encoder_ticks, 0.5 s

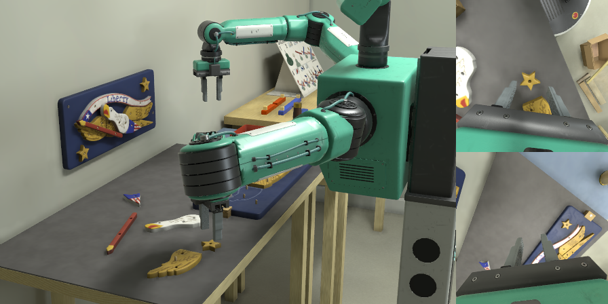R joints 115 46 -108 93 -73 90 92, 619 -282 231, -1 0 -100, -75 -67 0, 36. L joints 99 73 -113 141 81 -79 -62, 360 298 51, -1 0 -100, -76 65 0, 61. Torso joints 610. Base. Camera -252 1619 715, 38 -88 -31, -92 -39 0
3353,2575,823,3104,1217,3070,3096,36,3179,2879,761,3649,2969,1151,1339,61,610,0,0,2048

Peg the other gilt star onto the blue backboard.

3354,2575,823,3105,1217,3071,3096,36,3163,2874,754,3646,2948,1161,1342,61,610,0,0,2048
